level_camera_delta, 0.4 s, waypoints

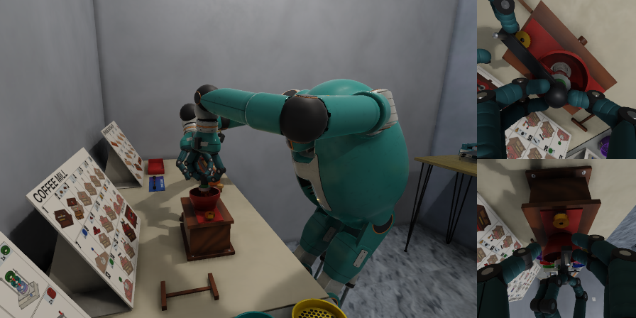R -130 266 862, 17 79 -59, 96 0 28, 38, tips 0 -28 145, 12 27 146, -12 27 146. L -94 255 770, -6 100 5, 83 8 -55, 18, tips 0 19 129, 12 -15 131, -12 -15 131. Base. Camera 442, 0 24 97, 100 -2 0

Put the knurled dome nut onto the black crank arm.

R500500500t500501500i500500500m500500500 L499498499498421498514t500505500i500492500m500491500 B500500500
